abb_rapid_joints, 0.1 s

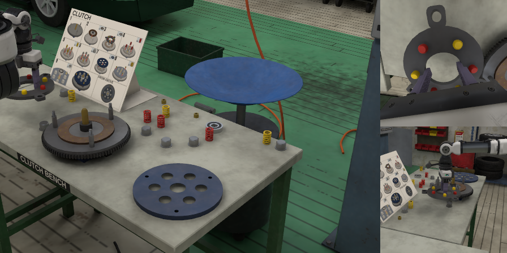R joints -106 87 95 79 -88 -85 -13, 478 549 126, 0 -1 -100, 64 -77 0, 61. Torso joints 667. Base. Camera 25 -1022 820, 51 72 -48, 82 -57 1
MoveAbsJ [-105.9,86.8,94.8,78.6,-88.0,-85.0,-13.0], vmax, fine, tool0;
g_MoveTo 61.5;
Set_torso [667.2];
Set_base [0.0,0.0,0.0];

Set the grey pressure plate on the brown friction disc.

MoveAbsJ [-107.8,88.8,94.3,89.7,-89.1,-85.8,-18.0], vmax, fine, tool0;
g_MoveTo 73.6;
Set_torso [666.1];
Set_base [0.1,0.0,0.0];
